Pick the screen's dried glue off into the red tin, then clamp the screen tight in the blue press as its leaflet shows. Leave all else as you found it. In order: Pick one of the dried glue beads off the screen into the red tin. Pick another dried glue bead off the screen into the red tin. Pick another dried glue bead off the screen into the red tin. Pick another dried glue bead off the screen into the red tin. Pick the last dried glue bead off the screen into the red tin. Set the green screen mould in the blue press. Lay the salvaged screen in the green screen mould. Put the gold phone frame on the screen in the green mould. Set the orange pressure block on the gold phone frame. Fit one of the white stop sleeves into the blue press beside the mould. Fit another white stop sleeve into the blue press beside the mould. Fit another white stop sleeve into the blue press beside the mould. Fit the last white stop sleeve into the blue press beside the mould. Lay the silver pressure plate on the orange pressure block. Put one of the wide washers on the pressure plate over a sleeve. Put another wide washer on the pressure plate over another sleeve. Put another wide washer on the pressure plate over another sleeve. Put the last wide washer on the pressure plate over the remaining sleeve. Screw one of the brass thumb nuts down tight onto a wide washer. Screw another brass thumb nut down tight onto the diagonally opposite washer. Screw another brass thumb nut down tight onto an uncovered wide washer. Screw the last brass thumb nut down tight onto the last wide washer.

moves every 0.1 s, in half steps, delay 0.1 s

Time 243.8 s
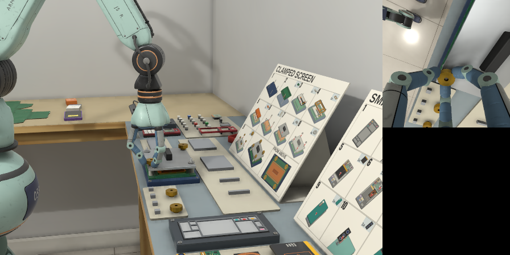C513 R473588529499600500600501496019t500482645i515509646m484507646e424453531

R500498502500618498500
R500498502500620498500
R500498502500620498500
R500498502500620500500i476489486m522489486
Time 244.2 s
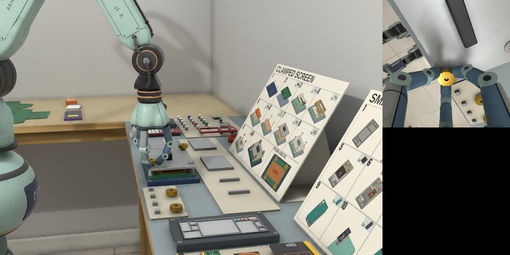C513 R473588529499600500560500420019t500482645i516508646m485508646e424453531

R502498500500618500500
R502498500500620498500
R502498500500620498500i474492485m519485487
R500498500500618500500t500513494i476497488m514483489
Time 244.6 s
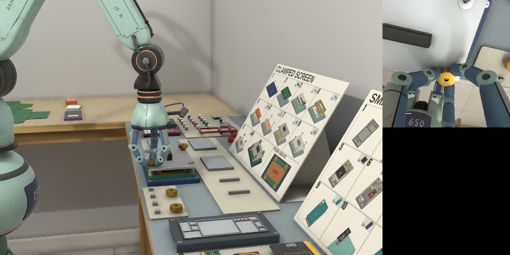C513 R473588529500600500477500403019t500483645i518503646m489514646e424453531

R500498500500620500500t500511495i477504491m509480491
R498498500498618500500t501513494i474504489m510477489
R498498500498614500500t501515493i472504487m512474487
R498498500500572500500t501516492i470505486m512472486
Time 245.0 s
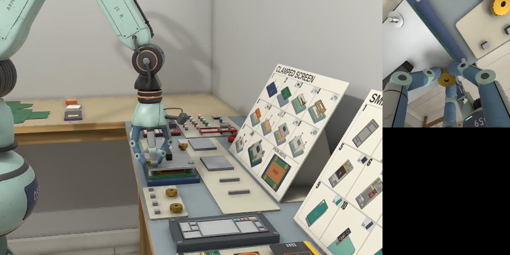C513 R473588529500600500411499454019t500483645i518501645m490515646e424454531

R498498500500528500500t501516492i470507487m511470486
Rt501516492i472509487m510468485
hold
Rt501512494i479505491m510476489
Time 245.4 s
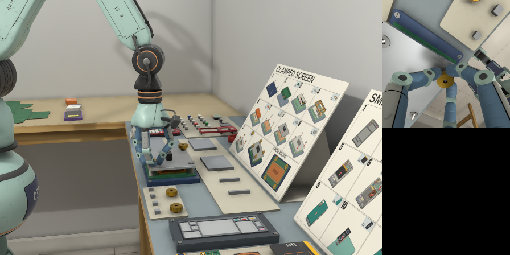C513 R473588528500600500403499475018t500483645i515499645m490516646e424454531

Rt500504498i494500498m504493497
Rt500499500i501497500m499501500
R500498506t500498500i503498500m497502500
Rt500497499i503498499m495502500
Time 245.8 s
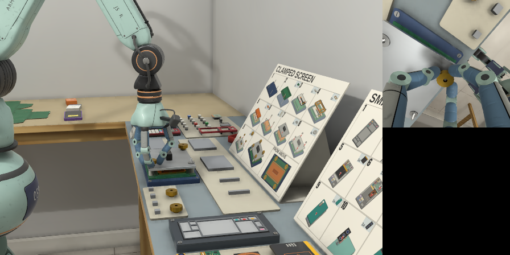C513 R473588529499600500403499475021t500480646i517503646m490517646e424453531

Rt500498499
R500500502m498501500
Rt500501500
R500496500
R500474498500494500500i499498498
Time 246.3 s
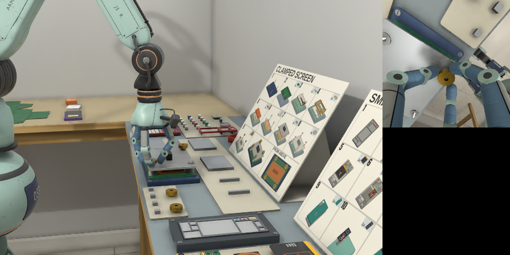C513 R473587529499600500403499475027t500478645i520503645m486519646e424453531

R502454496500482500500t500499500i502502499m497499500
R505462488500450500500t500498501i502507501m495497501
R510484481500420502500t500497501i502509502m495496501
R514498479500406502500i501507502m496496501
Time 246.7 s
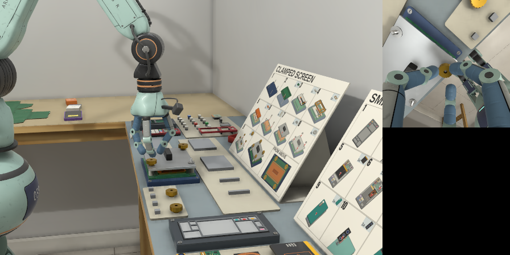C513 R474581528500600500409500458028t500478645i520504645m484517646e419451531

R514504479500404500500i500504501m497497500
R512506477500402500500m498498500
R510506477500402500500i500502500
R512506477500402500500
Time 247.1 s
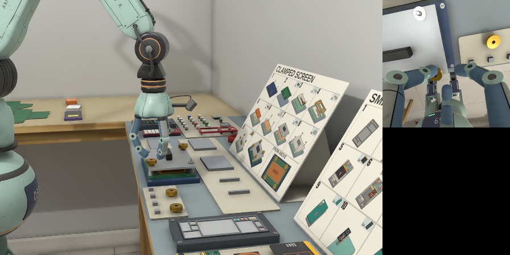C513 R476581523500600500459499409032t500476646i521511646m479513646e421452529

R514506477500404500500
R512504477500404500500
R512504479500402502500
R512506479500400502500
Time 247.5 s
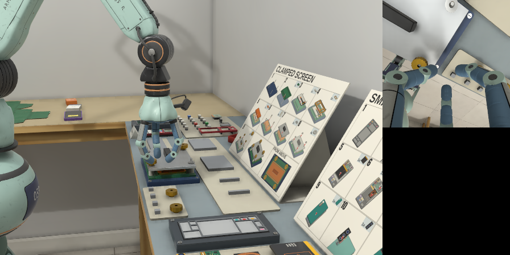C513 R479582518500600500529500404032t500476646i521512646m479512646e423453527

R512506477500404500500
R512506477500404500500
R512506479500402500500
R512506477500402500500
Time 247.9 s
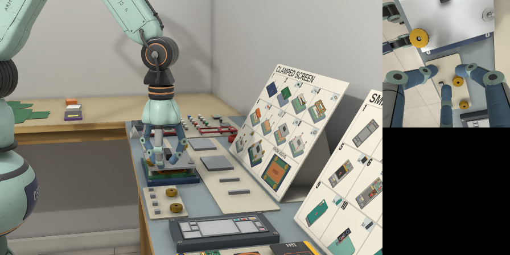C513 R482583514499600500586500448032t500476646i521512646m479512646e426455525

R512504477500402500500
R512504477500402500500
R512506479500402500500
R512506479500400500500
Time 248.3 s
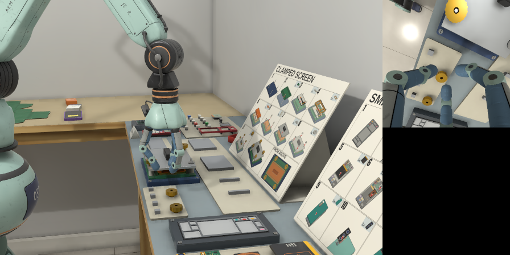C513 R484584509500600500598500518032t500476646i521512646m479512646e428457523

R512504479500404500500
R512504477500406500500
R512506479498408500500
R509504483498424500500
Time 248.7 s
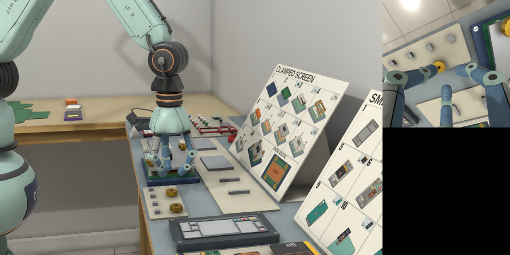C513 R487586504499600501561500579032t500476646i521512646m479512646e431459521

R507504489500444500500
R502502494500470500500
hold
hold
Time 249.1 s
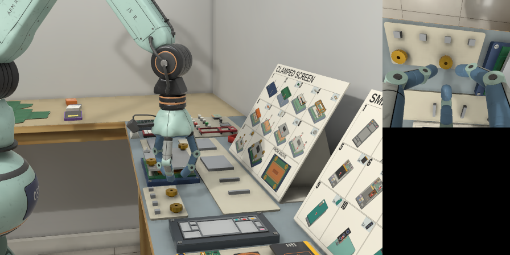C513 R488586501500600500523500597032t500476646i521512646m479512646e432460519

R500500500
R500504498
R494524498
R490544497
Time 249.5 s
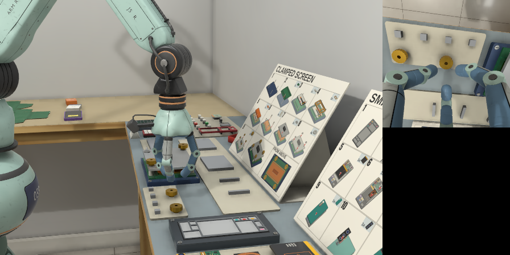C513 R488587501500600500522500597032t500476646i521512646m479512646e432460519

R492548497502500500500
R498538498
R500522500500500500500
hold
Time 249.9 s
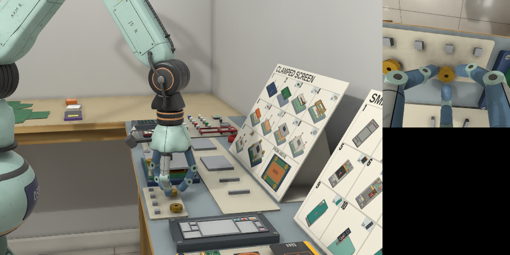C513 R487595500499600501523499597032t500476646i521512646m479512646e437464518

hold
Rt500504500i496498500m504497500
hold
Rt500504500
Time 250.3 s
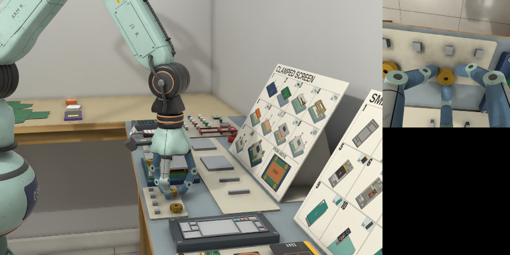C513 R487596501499600500523500597031t500477646i520512646m480512646e437464518

Rt500504500i496498500m504498500
Rt500504500i496498500m504498500
Rt500501500i500499500m501499500
Rt500504497i494496496m507496496
Rt500509495i488492493m513492492
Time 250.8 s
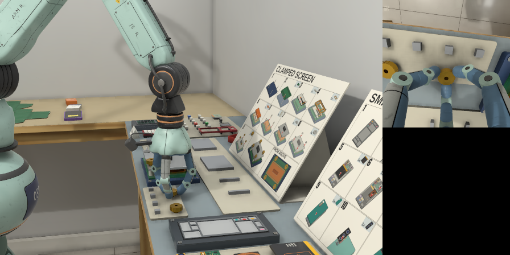C513 R487596501499600500523500597023t500481647i517510647m483510647e437464518

Rt500513494i484491491m516490491
hold
Rm514491492
hold
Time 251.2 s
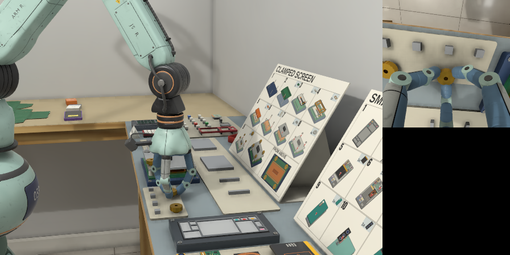C513 R487596501499600500523500597020t500482646i516509646m485509646e437464518

hold
R500480500
R500460504500496500500
R490448531500470500500
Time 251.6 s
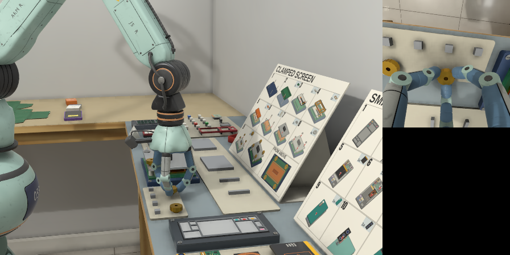C513 R487594501500600500522500597020t500482646i515509646m485509646e436463518

R479446563500442500500
R471456586500420500500
R468470600500408500500
R468478606500402502500
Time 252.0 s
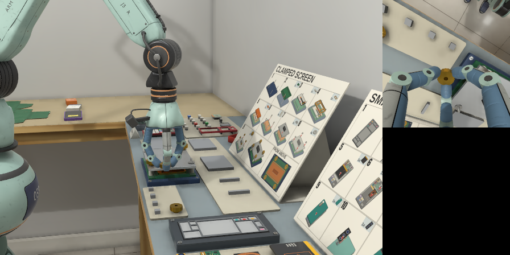C513 R482584515500600500476500597020t500482646i515509646m485509646e427456525

R465478608502400502500i487491492
R466478606502400500500
R465476608502400500500
R466476606502402502500
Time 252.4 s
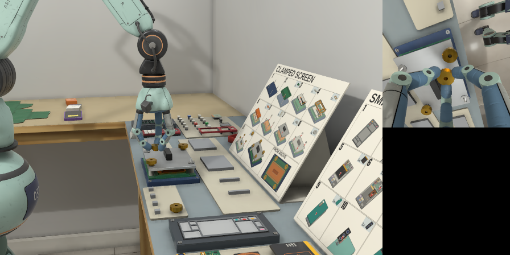C513 R475579538500600500416500554020t500482646i515509645m485509646e419451533

R468482602502406502500
R473510582502424500500
R481536557502448500500
R492538527502474502500
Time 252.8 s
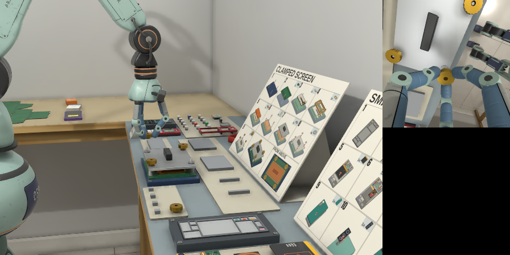C513 R468578557500600499400500495020t500481646i515509645m485509646e414449539

R499524508
R500512500i487491493m513490492
hold
hold
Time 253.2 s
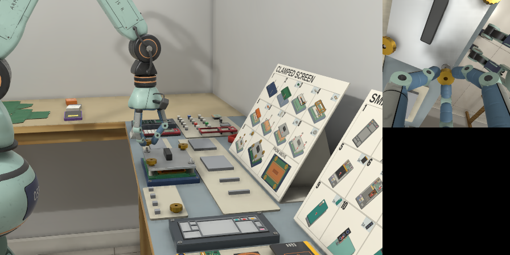C513 R468583560499600500401499488020t500481646i515509645m484509646e418451542

hold
R500502498500500498500
R500504498
hold
R500504500
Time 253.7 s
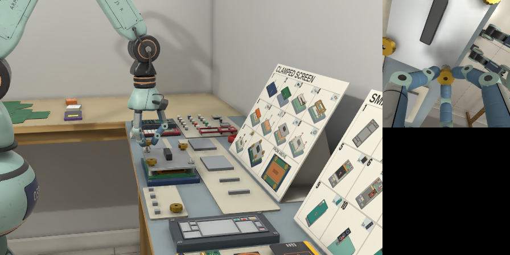C513 R468583559500600500401500488020t500481646i515509645m484508646e418451542

R500508500
R500510500
R500508500
Rt500513494i488490494m513491493
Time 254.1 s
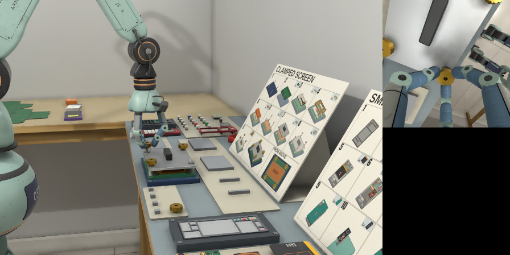C513 R468585559500600500401500488020t500481646i515509645m484508646e419452542

hold
hold
R500504500
R500506500500506500500
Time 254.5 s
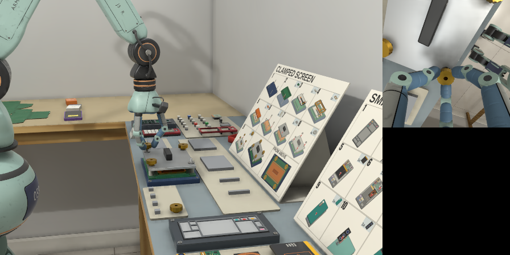C513 R467585559500600500401500488020t500481646i516509646m484509646e420452542

R500506500500548500500
R502502498500594500500
R502500498500614500500
R502500498500618500500
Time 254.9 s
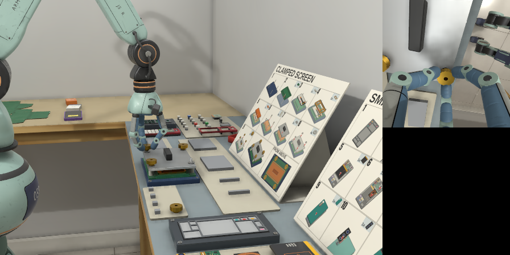C513 R467586559500600500403500523020t500482646i515509646m484509646e420453542

R500500498500620500500
R500500498500620500500i487490492m513489492
R500500498500620500500
R500500498500618500500
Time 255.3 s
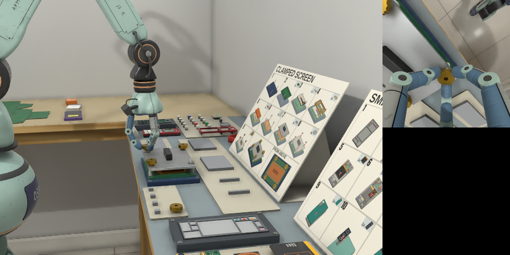C513 R467586560500600500456500590020t500482646i516509646m484509646e420452542

R500500498500618500500
R500500498500618500500
R500500498500620500500
R500500498500620500500
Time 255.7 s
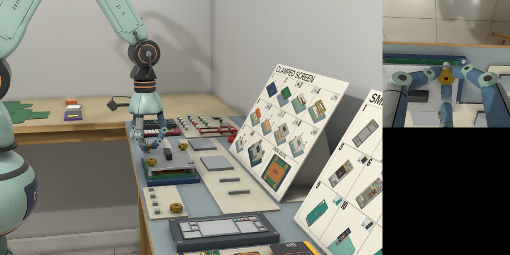C513 R468586560500600500541500591020t500482646i516509646m485509646e420453542

R500500498500620500500
R500500498500618500500
R500500498502618500500m512488492
R500500500502620500500
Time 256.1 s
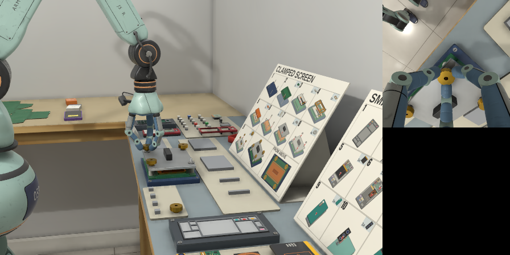C513 R468586559499600500596501526020t500482646i516509646m485509646e420453542

R500500500500620500500
R500500500500618500500
R500500500500618500500
R500500500500618500500
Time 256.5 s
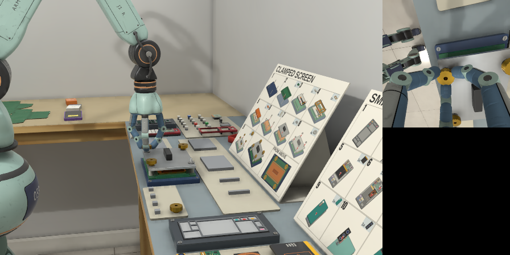C513 R468586559499600500581501442020t500481646i516509646m484508646e420453542

R500500500500618500500
R500500500500620500500
R500500502500620500500
R500500502500618500500
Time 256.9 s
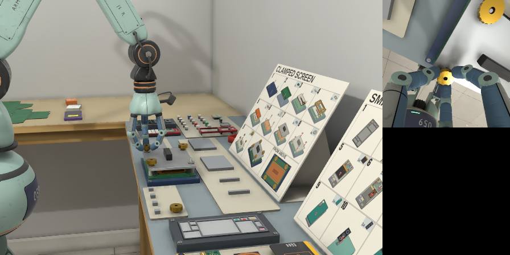C513 R468586559499600500507501400020t500481646i515509646m484508646e420453542

R502500500500620500500
R502500500500612500500
R502500502500570500500
R502500500500524500500
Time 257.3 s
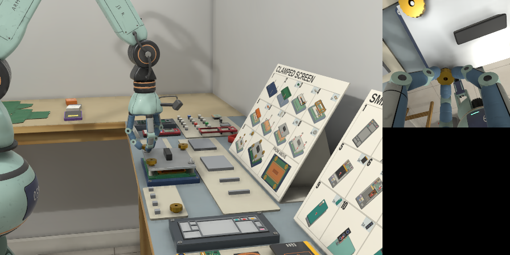C513 R467586559500600501429500430020t500481646i515509646m484508646e420453542

R502500500
hold
Rt500510496i491493495m509492495
R502500500500496500500t500503499i497497499m503497499
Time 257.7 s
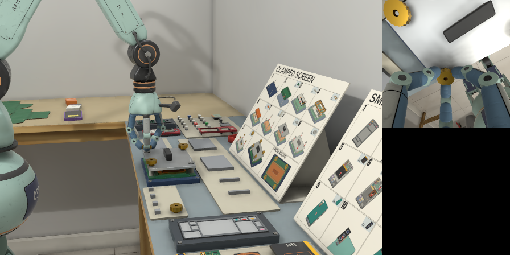C513 R467586559500600501421500438020t500481646i515509646m484508646e420453542

R502500500500484500500t500499500i501500500m499500500
R502500500500446500500t500497500i503501500m497501500
R502502500498406500500t500497500
R500502500498386500500
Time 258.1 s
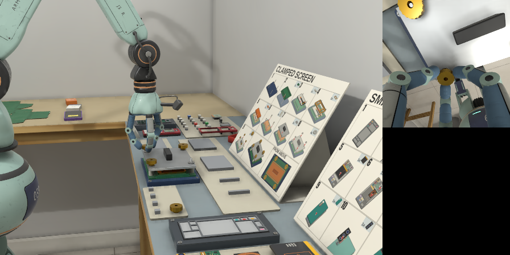C513 R468586559500600500441500419025t500479646i517510646m481509647e420453542

R500500500500382500500
R500500500500382500500m500501500
R500500500500382500500i501501500
R500500500500382500500
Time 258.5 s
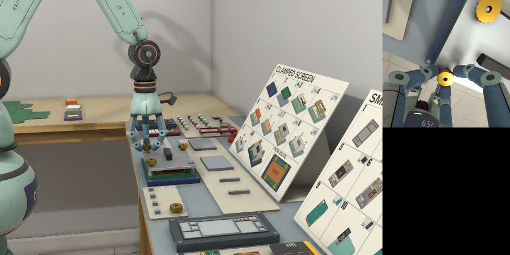C513 R468587559500600500525500403027t500478646i518510646m481510646e420453542

R500500500500384500500t500499500i501501500m499501500
R500500500500382500500i501501500m499501500
R500500500500382500500
R500500500500380500500
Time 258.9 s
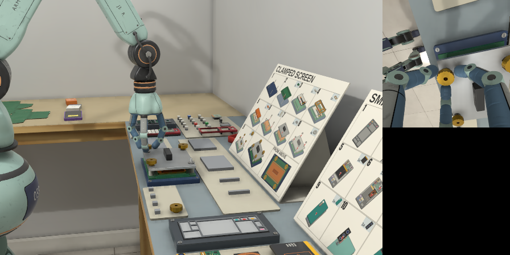C513 R468587559500600500590500457029t500477646i519511646m480511646e420453542

R500500500500382500500m500501500
R500500500498382500500
R500500500498382500500
R500500500500384500500
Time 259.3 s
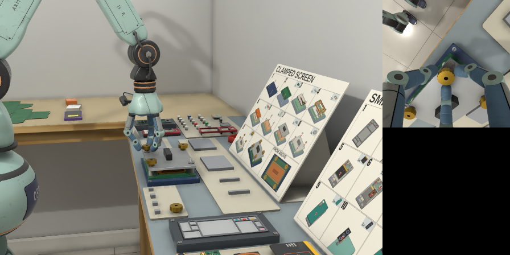C513 R468587559500600500590500543030t500477646i520512646m480512646e420453542

R500500500500384500500
R500500500500384500500
R500500500498382500500
R500500500498382500500
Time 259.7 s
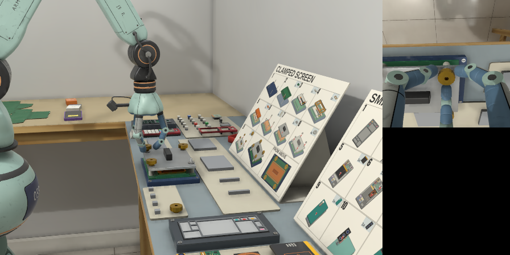C513 R468587559500600500526500597030t500477646i520512646m480512646e420453542

R500500500500382500500
R500500500500384500500
R500500500500382500500
R500500500500382500500
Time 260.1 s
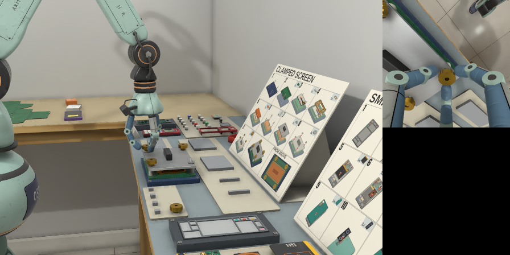C513 R468587559500600500442500582030t500477646i520512646m480512646e420453542

R500500500500382500500t500505500i497498500m504497500
R500500500500382500500
R500500500500390500500t500505500
R500500500500430500500t500505500i497498500m501500500
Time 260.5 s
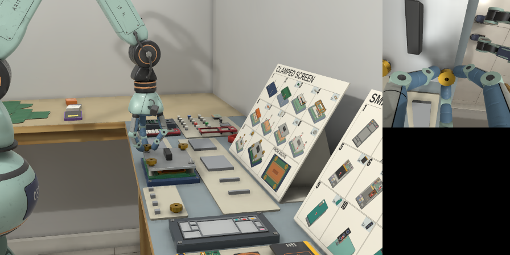C513 R468587559499600501400499508024t500481646i518511646m482510647e421453542

R500500500500474498500t500502499i498498499m504499498
Rt500506497i492495496m510495495
Rt500510495i487492493m516492492
R498500500500510500500t500511495
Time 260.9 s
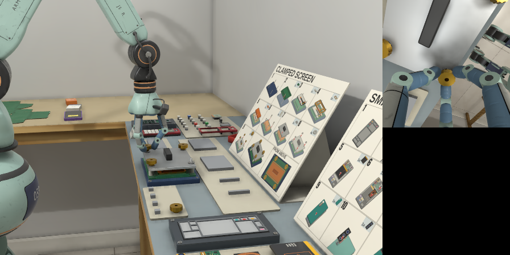C513 R468587559500600501401500487021t500482646i517510646m483509646e420453542

R500498500500550502500
R500498500500592502500i487494494m515492493
R500500500500614500500t500511495
R500498500500618500500t500512494i484494492m515490491
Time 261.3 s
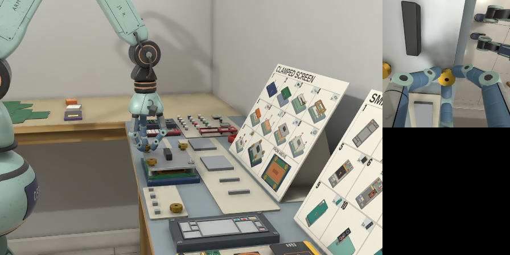C513 R468587559499600500405499532020t500483646i517508646m484510646e421453542

R500498500500620500500
R500500500500620500500i484495492
R500498502500618500500m514489492
R500498502500618500500
